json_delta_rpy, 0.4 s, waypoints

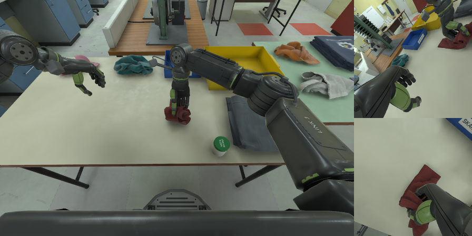R 447 13 62, -79 10 -60, 60 -7 -80, 14, tips 16 36 123, 21 65 124, 4 65 124, -13 62 122, -28 64 109. L 496 314 152, 0 1 -100, -85 53 0, 40, tips 15 -20 124, 21 -74 125, 4 -74 125, -13 -75 122, -27 -77 109. Base. Head 0 54. Camera 96 2 514, 59 0 -81, 0 -100 0

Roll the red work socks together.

{"right": {"position": {"x": 17.7, "y": -2.2, "z": -10.2}, "rotation": {"roll": 1.4, "pitch": 10.5, "yaw": 0.8}, "grip": 0.00, "thumb": {"thumb_x": 0.0, "thumb_y": 9.0, "thumb_z": -3.1}, "index": {"index_x": -0.2, "index_y": -5.1, "index_z": -1.3}, "middle": {"middle_x": 0.1, "middle_y": -2.2, "middle_z": -0.6}, "ring": {"ring_x": 0.1, "ring_y": -0.4, "ring_z": -0.3}}, "left": {"position": {"x": -0.1, "y": 0.2, "z": 0.0}, "grip": 0.42, "thumb": {"thumb_x": 0.1, "thumb_y": 0.2, "thumb_z": 0.0}, "index": {"index_x": 0.0, "index_y": -0.1, "index_z": 0.0}, "middle": {"middle_x": 0.0, "middle_y": -0.1, "middle_z": 0.0}, "ring": {"ring_x": 0.0, "ring_y": -0.1, "ring_z": 0.0}, "little": {"little_x": 0.1, "little_y": -0.5, "little_z": 0.0}}}
